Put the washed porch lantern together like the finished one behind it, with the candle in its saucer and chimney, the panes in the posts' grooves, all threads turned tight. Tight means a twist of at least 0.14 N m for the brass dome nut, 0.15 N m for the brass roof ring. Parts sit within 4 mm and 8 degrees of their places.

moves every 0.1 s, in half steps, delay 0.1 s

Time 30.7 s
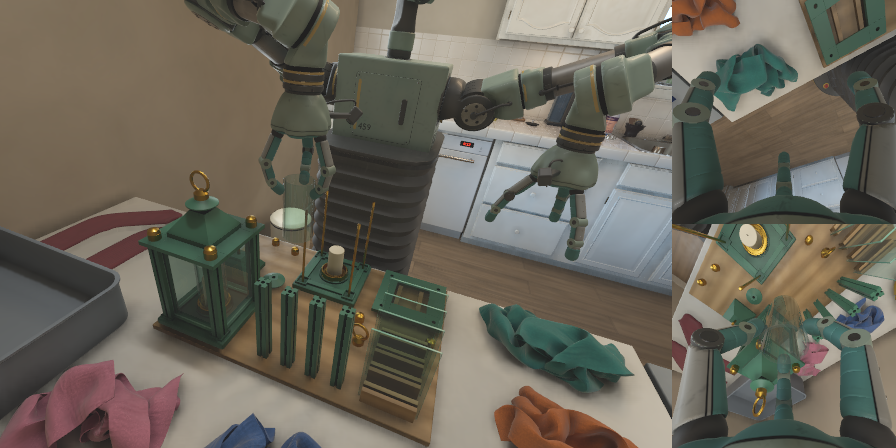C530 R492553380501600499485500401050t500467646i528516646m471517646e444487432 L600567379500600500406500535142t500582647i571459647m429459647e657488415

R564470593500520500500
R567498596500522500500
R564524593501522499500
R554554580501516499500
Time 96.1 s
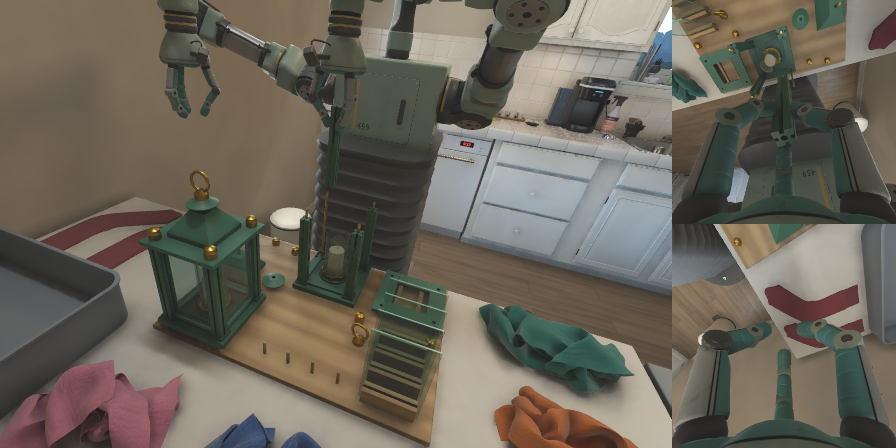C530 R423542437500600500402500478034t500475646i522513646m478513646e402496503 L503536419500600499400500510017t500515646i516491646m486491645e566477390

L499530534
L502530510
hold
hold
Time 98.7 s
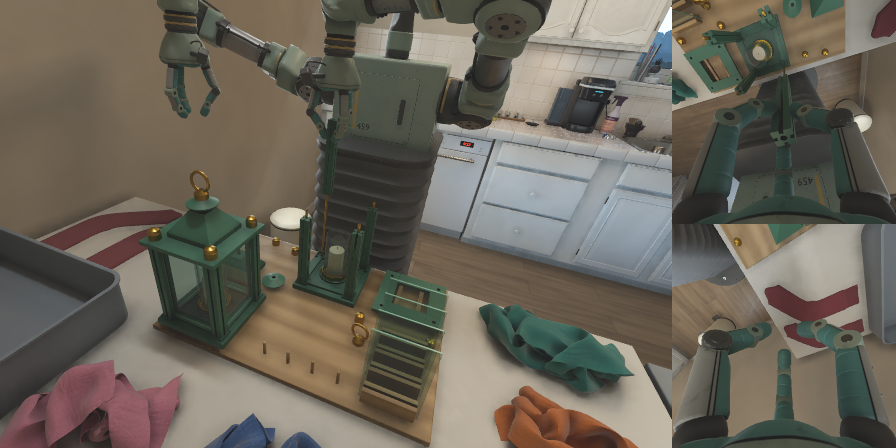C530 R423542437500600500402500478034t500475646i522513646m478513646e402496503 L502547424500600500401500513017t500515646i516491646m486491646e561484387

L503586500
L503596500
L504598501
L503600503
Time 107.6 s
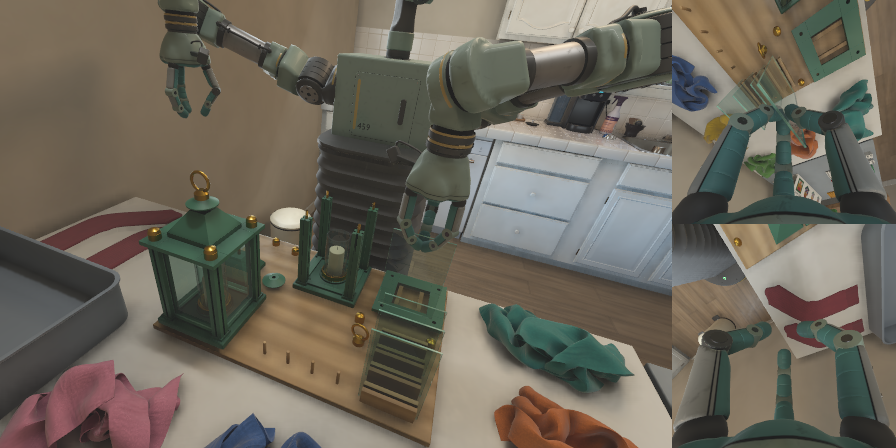C530 R423542437500600500402500478034t500475646i522513646m478513646e402497503 L539563360501600502536498593000t500509646i505496646m495496646e605492379

L429418568499500501500
L428422573
L428424573
L428426573499498499500
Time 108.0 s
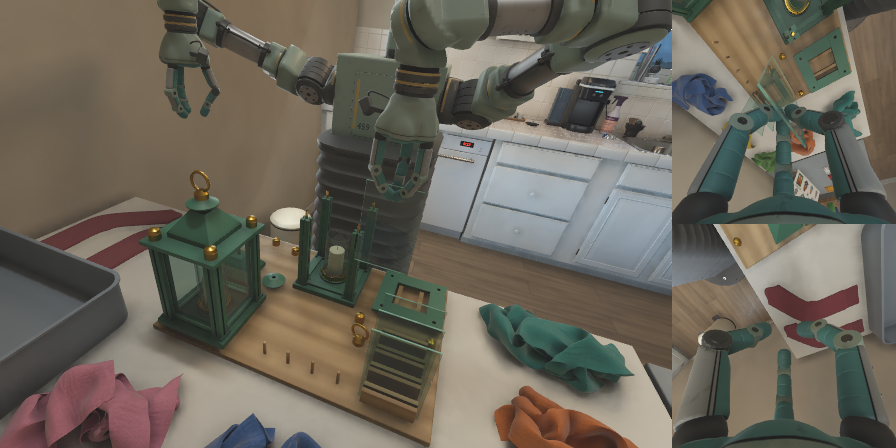C530 R423542437500600500402500478034t500475646i522513646m478513646e402497503 L525548372500600501536499593000t500509646i505496646m495496646e595483383

L428426573
L427432574499500501500
L427456571499500501500
L434488567
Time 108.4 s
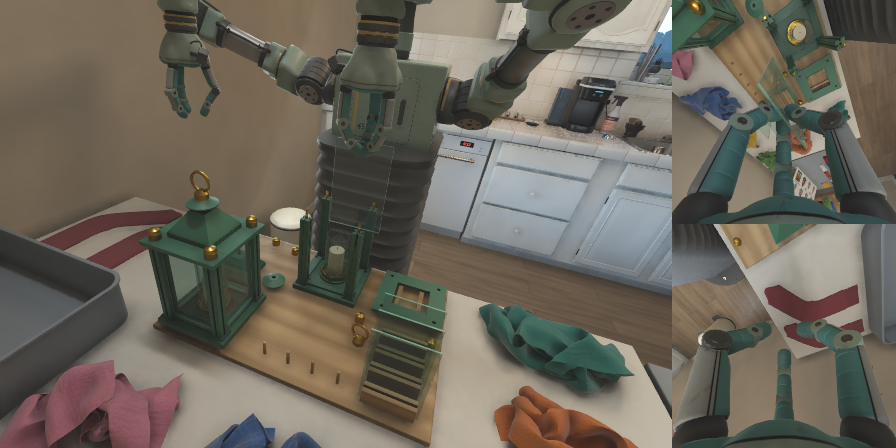C530 R423542437500600500402500478034t500475646i522513646m478513646e402497503 L513538384501600500535500594000t500509646i505496646m495496646e585477387

L454522547e448504504
L479540526
L496532507
hold
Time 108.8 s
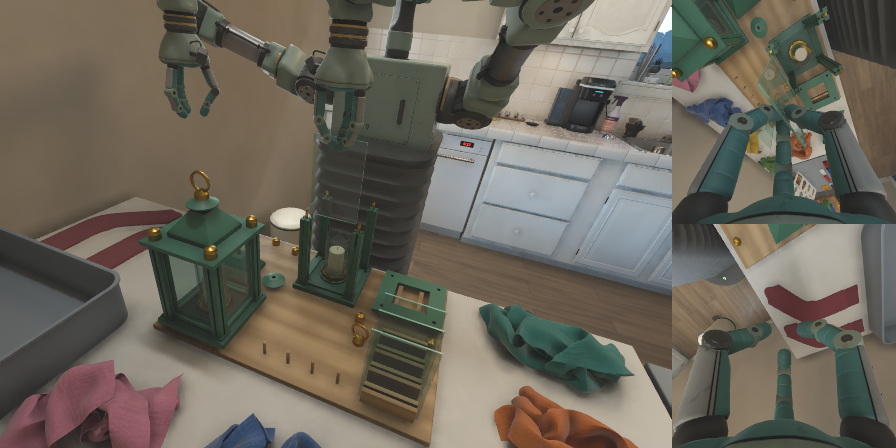C530 R423542437500600500402500478034t500475646i522513646m478513646e402496503 L505542391501600500535500594000t500509646i505496646m495496646e575476388

hold
hold
hold
L502502504501502501500
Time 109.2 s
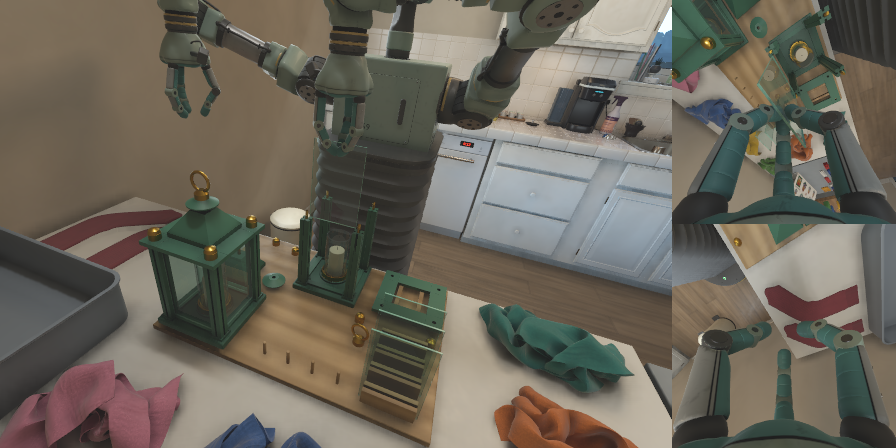C530 R423542437500600500402500478034t500475646i522513646m478513646e402496503 L505543391501600500535500594000t500509646i505496646m495496646e575477388

L502506504
L503508503501502501500
L504508501
L504510501
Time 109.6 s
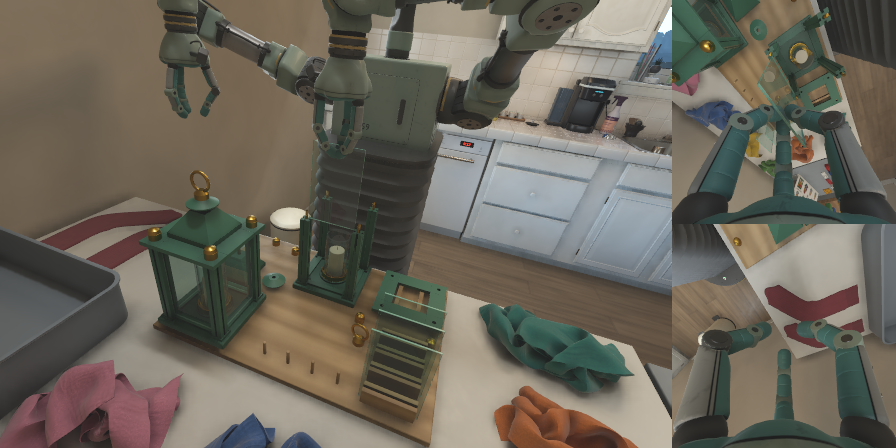C530 R423542437500600500402500478034t500475646i522513646m478513646e402496503 L505544392500600501536499593000t500509646i505496646m495496646e575478387

L503510503
L503506503
hold
hold
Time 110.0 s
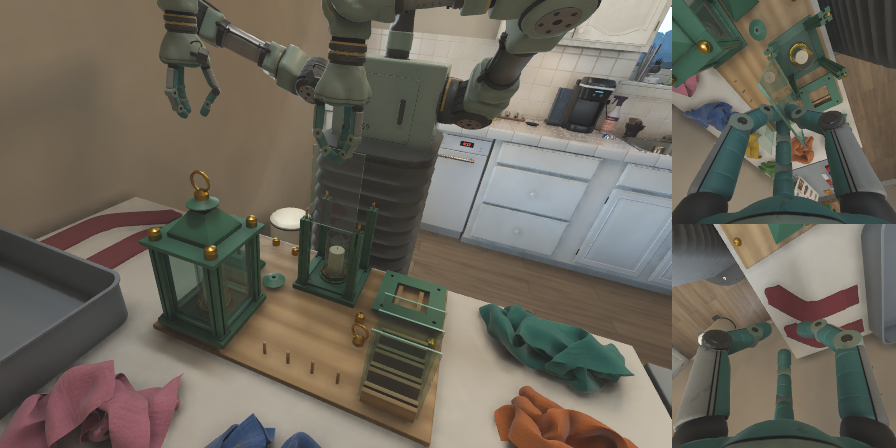C530 R423542437500600500402500478034t500475646i522513646m478513646e402496503 L505546392500600501536499593000t500509646i505496646m495496646e575479386

hold
L504520501
L504548501
L504578501
L503594500
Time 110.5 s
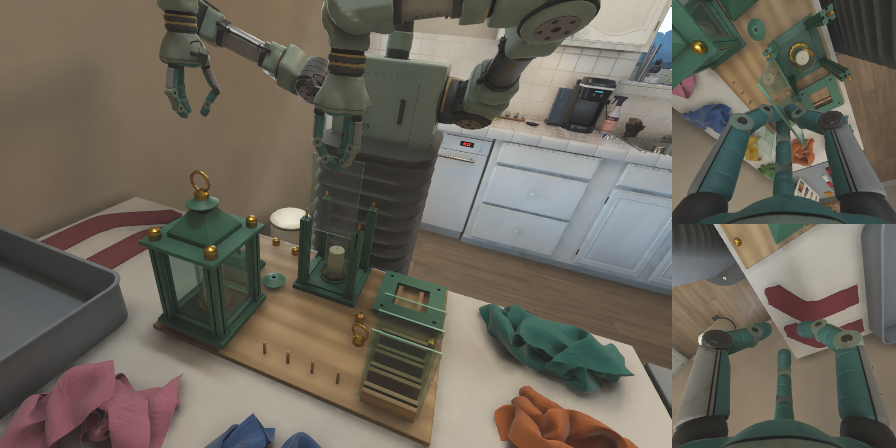C530 R423542437500600500402500478034t500475646i522513646m478513646e402496503 L505552392500600501536499593000t500509646i505496646m495496646e575481385

L503602503
L503602503
L504600504
L503592503
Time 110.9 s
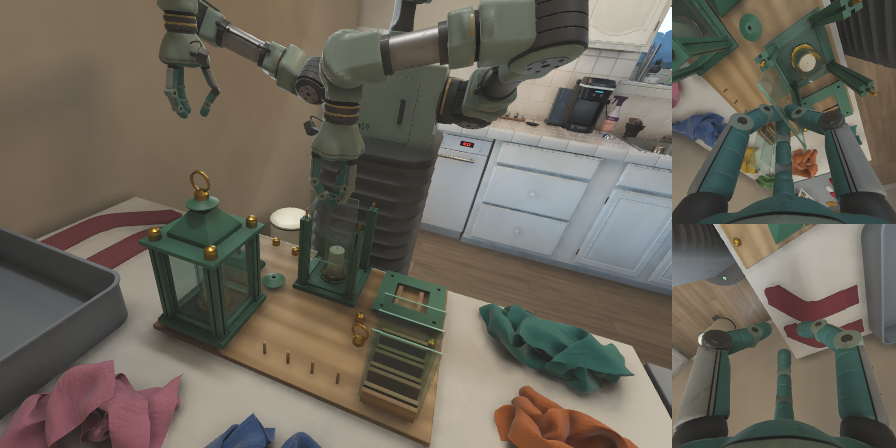C530 R423542437500600500402500478034t500475646i522513646m478513646e402496503 L505570391500600501536499593000t500509646i505496646m495496646e572491380

L503570503
L504548501
L504530501
L504522501
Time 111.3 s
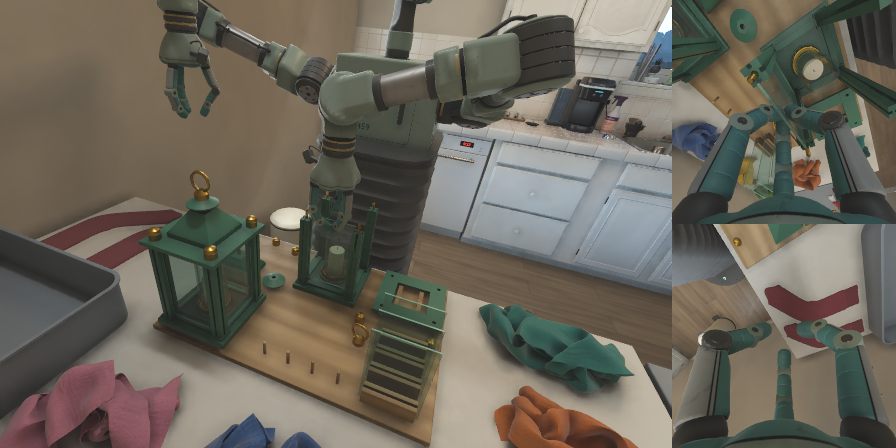C530 R423542437500600500402500478034t500475646i522513646m478513646e402496503 L505583392500600501536499593000t500509646i505496646m495496646e570500377

L501510501
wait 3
L504498501t500489494i487509491m513508491
Lt500500499i499500500m501500500
Lt500501500i501499500m499499500
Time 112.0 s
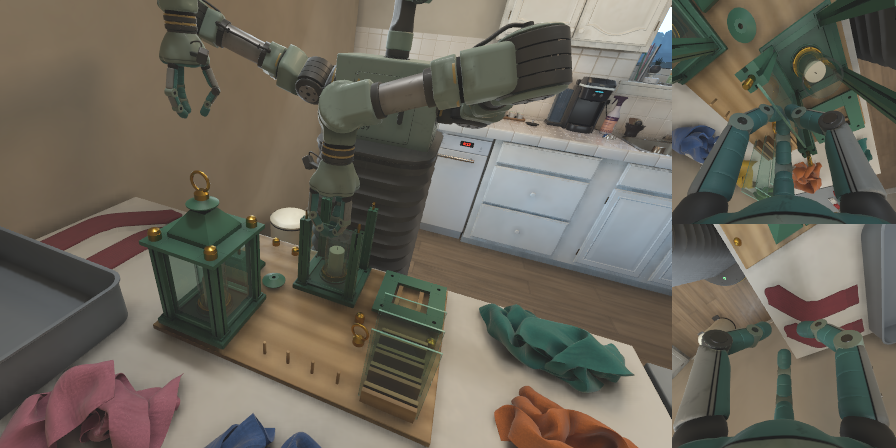C530 R423542437500600500402500478034t500475646i522513646m478513646e402496503 L505586392500600501536499593000t500509646i505496646m494496646e570502376

Lt500502500i502499500m498499500
Lt500503499i503499499m497499499
Lt500508500i508496500m493497500
Lt500509500i510496500m491496500
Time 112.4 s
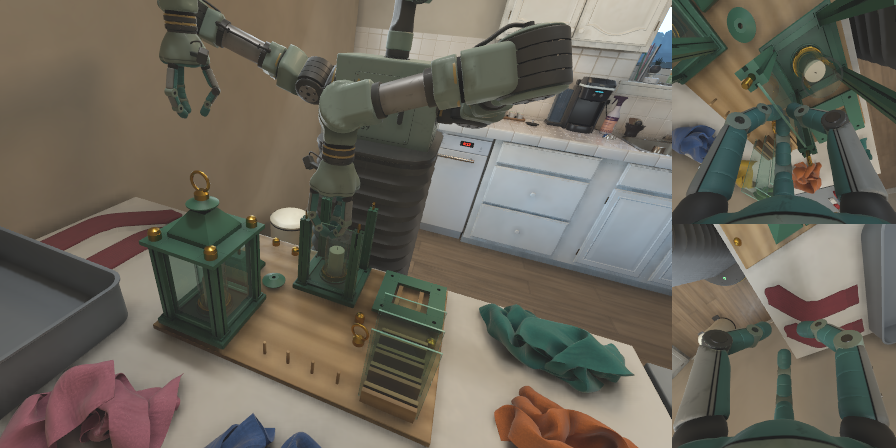C530 R423542437500600500402500478034t500475646i522513646m478513646e402496503 L505586392500600501536499593005t500512646i507494646m492494646e570502376

Lt500505501
hold
hold
L501498501m499500501
